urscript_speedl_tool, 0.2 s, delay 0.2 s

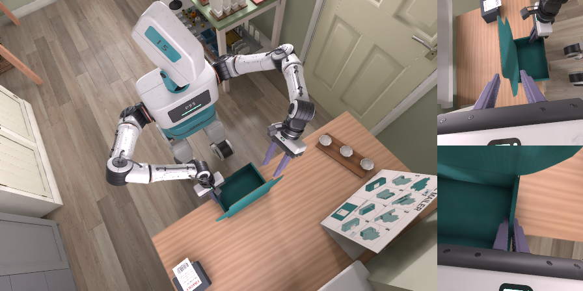R -107 1131 219, 16 95 -26, -85 0 -53, 9. L 121 850 278, -28 87 -40, -55 19 81, 50. Base. Camera 1954, -8 91 40, 100 9 0

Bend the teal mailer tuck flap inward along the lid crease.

speedl(in_tool([0.000, 0.000, 0.000, 0.00, 0.00, 0.00]), a=5) # right
rq_move(241) # right
speedl(in_tool([0.000, 0.000, 0.000, -0.02, -0.01, 0.01]), a=5) # left
rq_move(155) # left
set_base([0.000, 0.000, 0.00])
